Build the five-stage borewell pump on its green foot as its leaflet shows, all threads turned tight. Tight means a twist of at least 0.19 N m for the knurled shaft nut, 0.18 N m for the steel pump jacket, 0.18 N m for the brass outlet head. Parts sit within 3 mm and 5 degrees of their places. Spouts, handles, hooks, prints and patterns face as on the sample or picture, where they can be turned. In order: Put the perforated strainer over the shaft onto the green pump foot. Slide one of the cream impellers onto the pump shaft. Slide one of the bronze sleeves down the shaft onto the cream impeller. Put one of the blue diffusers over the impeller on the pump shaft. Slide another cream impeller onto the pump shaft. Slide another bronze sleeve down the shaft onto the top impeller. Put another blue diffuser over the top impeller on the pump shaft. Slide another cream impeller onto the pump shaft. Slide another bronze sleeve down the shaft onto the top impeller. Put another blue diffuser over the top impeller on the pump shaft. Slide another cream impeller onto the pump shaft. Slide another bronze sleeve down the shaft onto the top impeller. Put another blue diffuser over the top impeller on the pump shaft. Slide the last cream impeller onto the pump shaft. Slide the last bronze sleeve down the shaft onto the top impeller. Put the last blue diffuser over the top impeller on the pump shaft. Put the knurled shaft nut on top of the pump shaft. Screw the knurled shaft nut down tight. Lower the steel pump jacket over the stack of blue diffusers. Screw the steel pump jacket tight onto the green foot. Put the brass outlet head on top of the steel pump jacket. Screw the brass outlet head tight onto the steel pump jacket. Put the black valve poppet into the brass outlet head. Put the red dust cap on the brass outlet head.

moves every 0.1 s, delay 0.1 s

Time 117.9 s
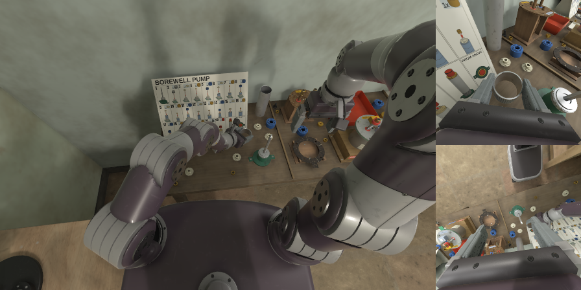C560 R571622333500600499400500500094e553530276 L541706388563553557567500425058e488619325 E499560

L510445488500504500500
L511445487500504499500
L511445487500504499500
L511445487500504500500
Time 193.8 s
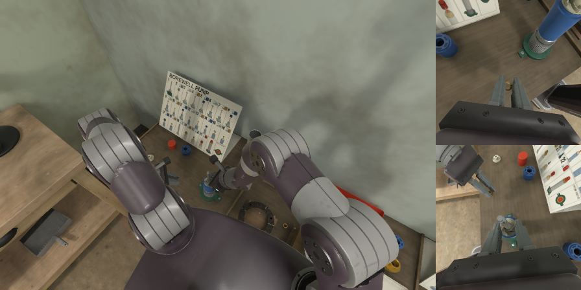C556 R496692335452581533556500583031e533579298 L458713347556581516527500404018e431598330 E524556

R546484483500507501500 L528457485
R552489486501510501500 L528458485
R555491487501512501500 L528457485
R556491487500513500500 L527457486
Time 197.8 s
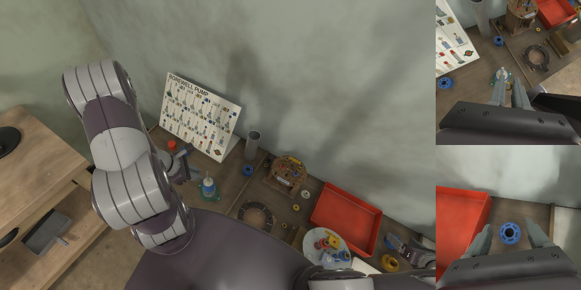C556 R683718284517573566597500475070e635618244 L486669332557581516527500404018e456554313 E524556

hold
hold
R499499500 L497500500
R499499501
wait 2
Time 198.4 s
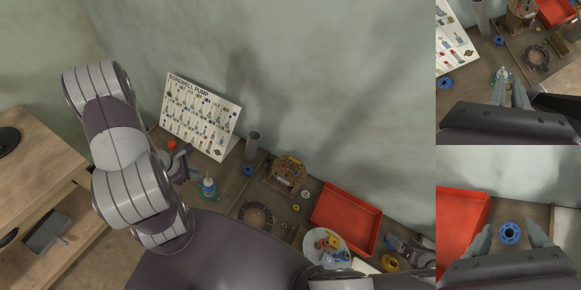C556 R683718285517573566597500475070e635618244 L485669332557581516527500404018e456554314 E524556

hold
R498503499 L505500504
R498507499 L511501508
R499511500 L517501512
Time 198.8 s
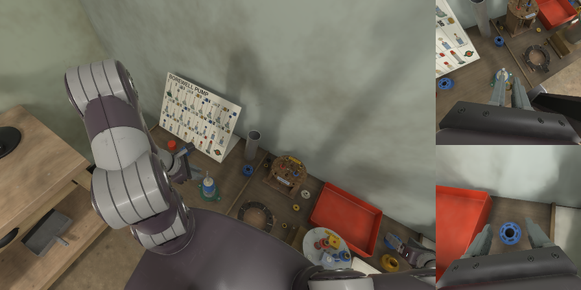C556 R683719285517573566597500475070e635619244 L487669333556581515527500404018e457555314 E524556

R500512500 L519502515
R499511500 L515504512
R499508499 L508506507
R498504499 L502508502
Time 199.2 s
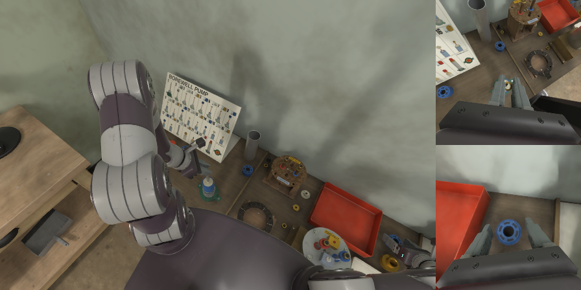C556 R682725285517573566597500475070e634624244 L494671338556581515527500404018e463556317 E524556

R499500500500500500477 L499509500
L498510500
L498510499
L498512499
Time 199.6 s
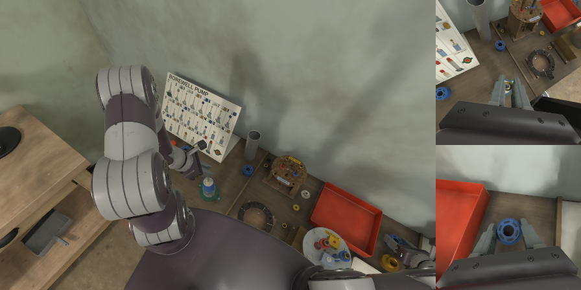C556 R683725285517573566597500475051e634626244 L495675339557581516527500404018e463560320 E524556

R499497499 L499515499
R499491499500500499496 L499520500
R498483500 L499524499
R492471502500499500500 L498526499
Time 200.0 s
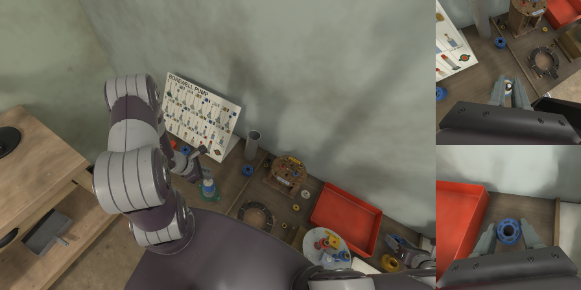C556 R682723285517573566597499475051e634624244 L495683339557581516527500404018e463567323 E524556

R485461505501498500500 L498524498
R478456508501497501500 L498518498
R472454509500496501500 L498511498
R468454510500495501500 L499505499
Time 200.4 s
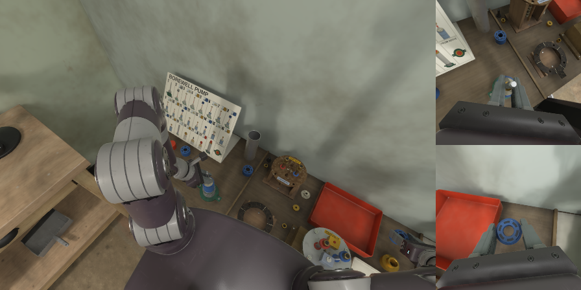C556 R676707287516573566597500477051e634607245 L495692339557581516527500404018e462577326 E524556

R466456512501494501500
R464458514501494500500 L499503499499500501500
R462461514500494500500
R461465514500495501500
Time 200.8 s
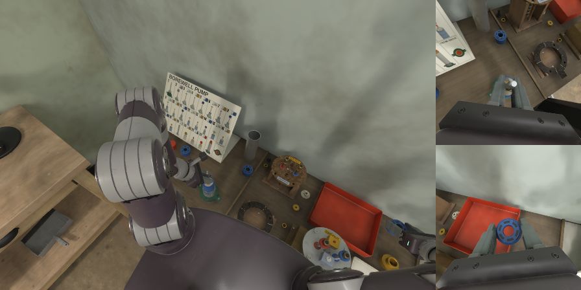C556 R662689292512573567599499484051e628586248 L495692339557581516527500404018e462578327 E524556

R463470514501495501500
R472478511501495501500
R481486507
R491493503
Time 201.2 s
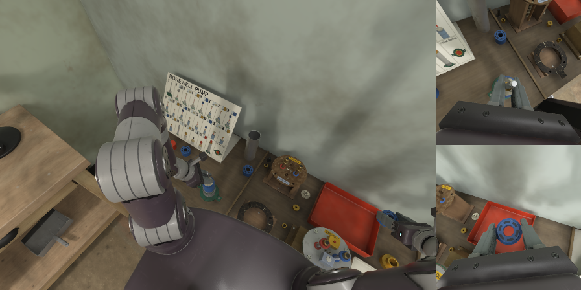C556 R649678297507573568600500490051e620572252 L495692339557580516527500404018e462577327 E524556

R496497501500499500500
hold
hold
R492499502500498500500 L499503499499500501511
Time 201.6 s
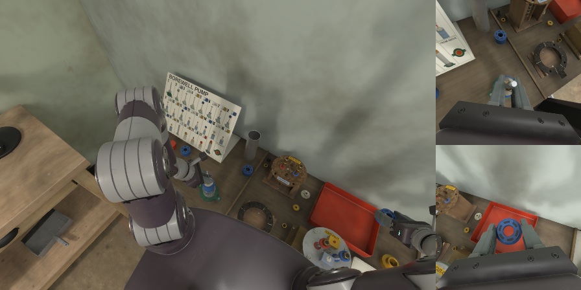C556 R647677297506573568600500491051e618571252 L495692339557581516527500404018e462577327 E524556

R483498505500496500500
R469497508500492500500 L499502500500500500500
R458496510500489500500 L498498500
R449496512500487500500 L494494498
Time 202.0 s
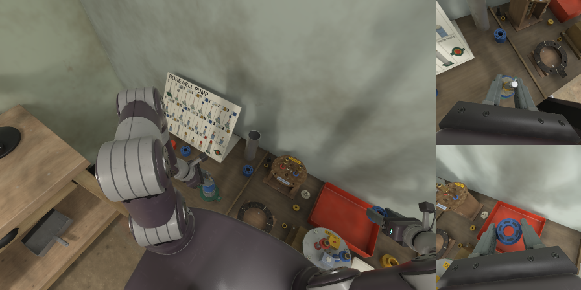C556 R638677300500573568600500500051e616569253 L495693339557581516527500404029e462578327 E524556

R446495512500486500500 L488491496
R444495512501485500500 L479486495
R443495513501485501500 L470484497500499500503
R444496513500485501500 L464495507499497502500
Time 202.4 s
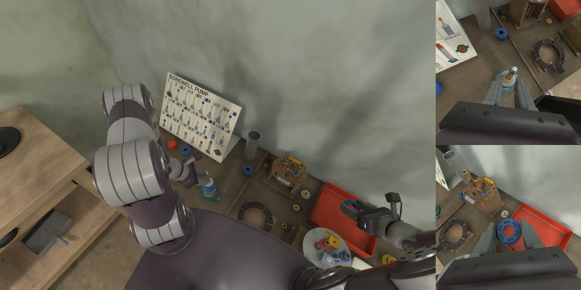C556 R615675305487573567598499520051e609566259 L488689337556581516527500404030e458574325 E524556

R444496513500485500500 L461508518498496503500
R443496513500485500500 L459516525498495504500
R444496513500485501500 L459519528499494505500
R444495513501484501500 L459521529499494505500
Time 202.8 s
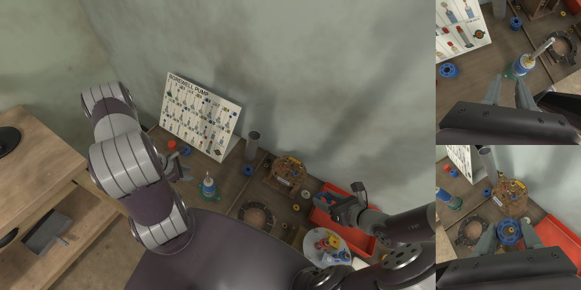C556 R591674311473574562591499541051e600563267 L472692345552584518533499406032e447575327 E524556

R444495512501485501500 L459520529498494505500
R444495511500485501500 L460519528498493505500
R445496511500485501500 L460520528499493505500
R445496511501485501500 L460520528499494505500
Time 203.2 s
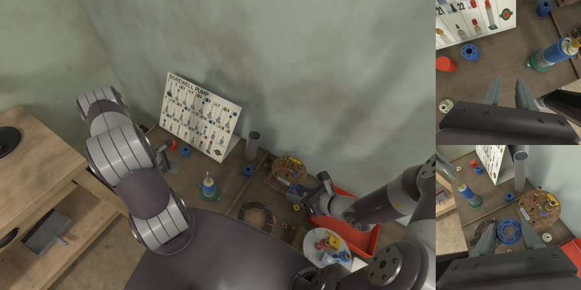C556 R567672317460574554580500560051e588561276 L455701358545587520542499409032e438583332 E524556

R445495511501485501500 L460519529498494505500
R445495511501485501500 L460519528498494505500
R445495511500485501500 L460520528499493505500
R446495511500485501500 L460519528499493505500
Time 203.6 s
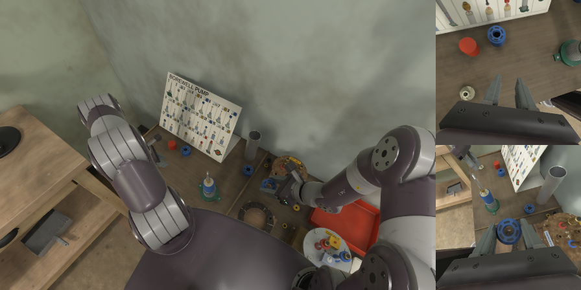C556 R544671322449574544565500576051e573560283 L438710370538590520549499413032e431592337 E524556

R446495511501485501500 L461518528498494505500
R446495511501485501500 L463517526498494505500
R446495510500485501500 L468516523499494504500
R450495510500486501500 L477511517499496503500
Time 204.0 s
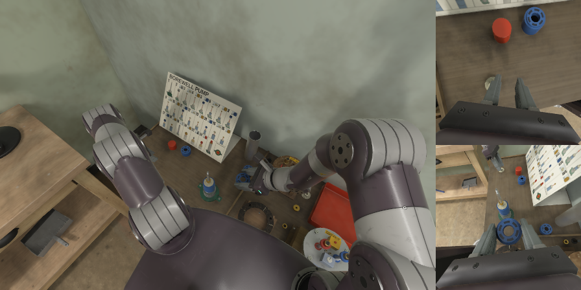C556 R521669327440574532547500588051e559560288 L422718382530593520557499418032e427605340 E524556

R455495509501488501500 L485507511500498502500
R467496506501491501500 L493502506
R480497503500494500500 L499500501500499501500
R491497501500497500500
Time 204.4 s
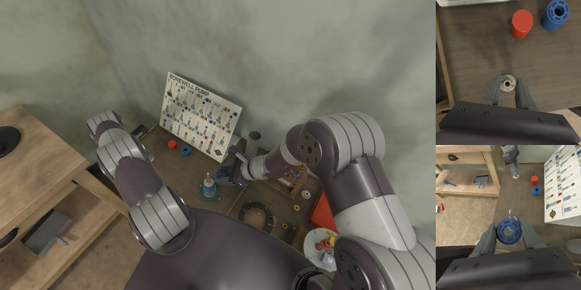C556 R504668330436573522532500595051e549561291 L416721386528594520559500419032e426612340 E524556

Re496499509
R500499500
hold
hold
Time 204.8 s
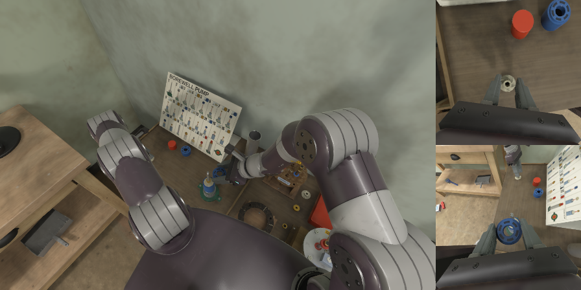C556 R502668331435573521531500595051e547561293 L416721386527594520560500420032e425612341 E524556

hold
R501499498 L501498498
R502499498 L502497498
R502499498
hold
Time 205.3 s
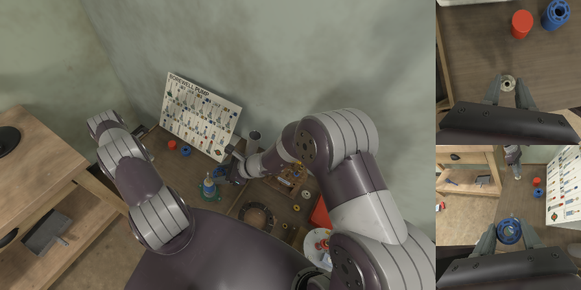C556 R503668331435573521531500595051e547561293 L416721386527594520560500420032e426611341 E524556

hold
R494499502 L500504498501502500500
R486500507 L500508498501503500500
R478500511 L500510499500502500500
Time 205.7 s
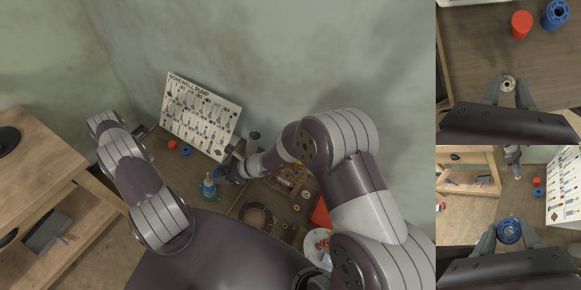C556 R502668331435573521531500595051e546561293 L416721386528594520559500419032e425612341 E524556

R476501513 L500510499
R482505510500499501500 L501506499
R490509505 L501500499500500500481
R497512501
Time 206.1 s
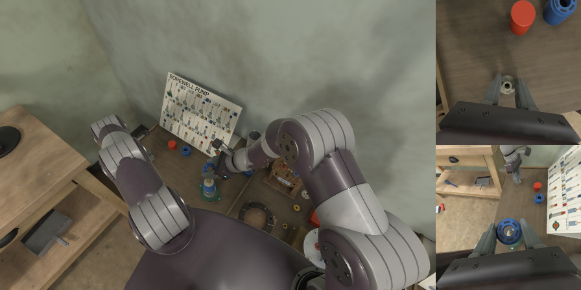C556 R493669336435574520530501595051e541565296 L416725386528594519557500418032e426617340 E524556

R500514499
R501518498
R500522499 L500498499501500500496
R500531499 L500493499
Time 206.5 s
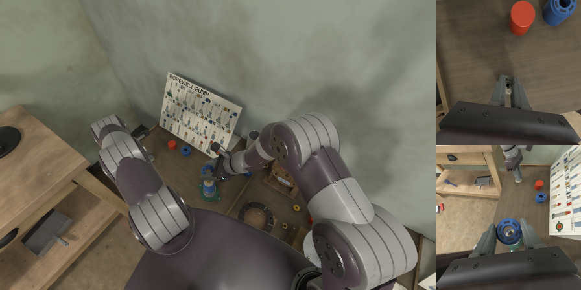C556 R492676337435573520530501596051e539570299 L416725386528594519557500418016e426617341 E524556

R501536498 L502485498
R502530498 L509476493500502500500
R502521499 L517469487499505500500
R501510498 L526468480499508500500
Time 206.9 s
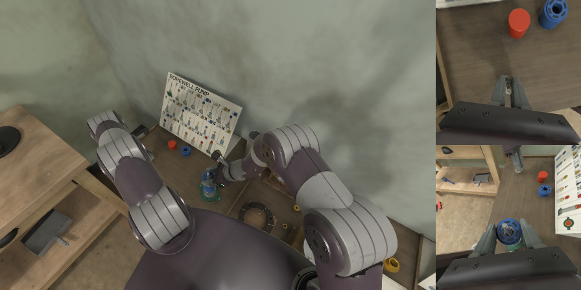C556 R492690337435573519529501596051e538582303 L418720385528594520556501417016e426610340 E524556

R501502498 L533471475499510499500
L537472472500511499500
Re497497503 L538472472500511499500
L538472472499510499500
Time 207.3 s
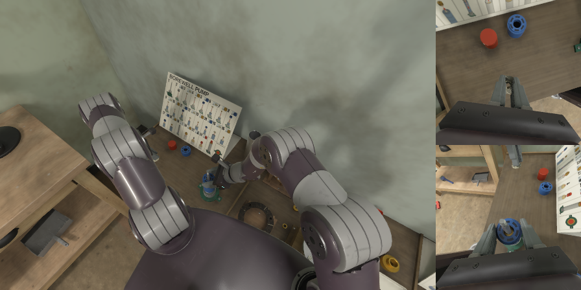C556 R492693337435573520530501595051e538585304 L430708375530594516545501411016e431592339 E524556

L537473472499510499500
L534475474499510500500
L531477477499509500500
L523483482499507499500
